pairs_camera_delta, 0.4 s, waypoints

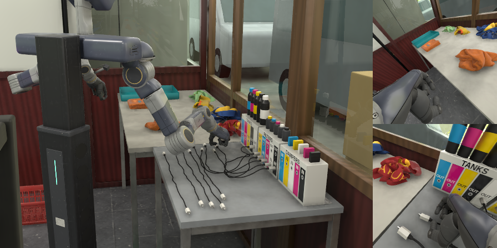R 154 104 2079, -9 79 60, 97 -7 25, 7, tips 17 31 107, 18 63 108, 6 43 74, -10 40 66, -21 39 59. L -422 -123 2230, 26 93 25, -7 28 -96, 7, tips 18 -31 106, 18 -63 108, 7 -44 74, -10 -40 66, -21 -40 59. Base. Camera 692, 0 -96 -28

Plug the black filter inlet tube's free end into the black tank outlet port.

R: position x=-2 y=+20 z=+12 rotation rx=+0.1 ry=+0.4 rz=+0.6 grip=-7 thumb thumb_x=+0 thumb_y=+5 thumb_z=+0 index index_x=+0 index_y=-5 index_z=+0 middle middle_x=+0 middle_y=+0 middle_z=+0 ring ring_x=+0 ring_y=+0 ring_z=+0 little little_x=+0 little_y=+0 little_z=+0 | L: position x=+0 y=+0 z=+0 rotation rx=+0.2 ry=-0.2 rz=-0.2 grip=+1 thumb thumb_x=+0 thumb_y=+1 thumb_z=+0 index index_x=+0 index_y=+0 index_z=+1 middle middle_x=+0 middle_y=+0 middle_z=-1 ring ring_x=+0 ring_y=+0 ring_z=+0 little little_x=+0 little_y=+0 little_z=+0 | base forward=+0 left=+0 turn_left=+0.0
